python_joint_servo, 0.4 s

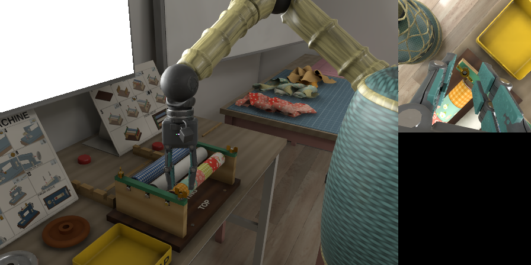R joints 125 4 70 110 -49 -57 -35, 479 253 927, -17 14 -98, 84 55 -6, 36. Torso joints 500. Base. Camera 19 851 1394, 52 -75 -41, -81 -58 4
arm.servo_j([2.180, 0.072, 1.227, 1.913, -0.854, -0.999, -0.618])
arm.gripper.move(0.036)
torso.move(0.500)
base.move(0.000, 0.000, 0.000)

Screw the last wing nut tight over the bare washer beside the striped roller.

arm.servo_j([2.145, 0.048, 1.274, 1.903, -0.957, -1.104, -0.970])
